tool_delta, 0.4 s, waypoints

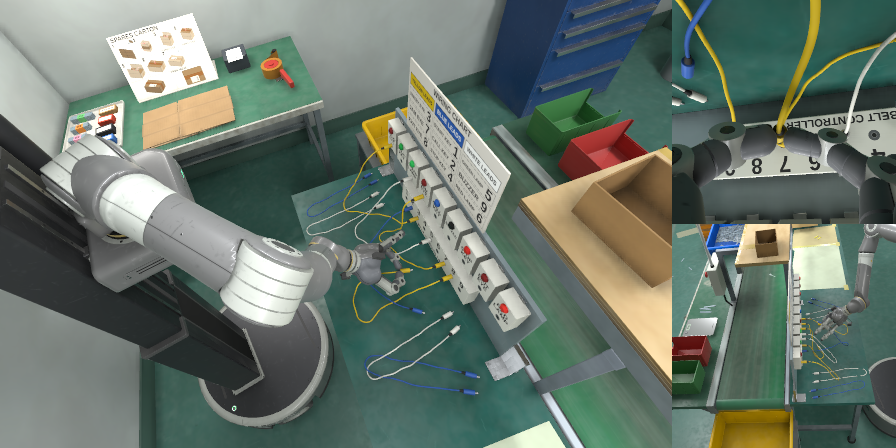R 71 937 437, 73 67 14, -9 -10 99, 5, tips 0 -18 159, 30 99 174, 0 10 161, -30 106 172. Base. Camera 1781, -11 83 54, 99 13 0

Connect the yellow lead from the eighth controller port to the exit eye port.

R446438458490504489495t500519488i500496501m500472479r500503498 B500500500
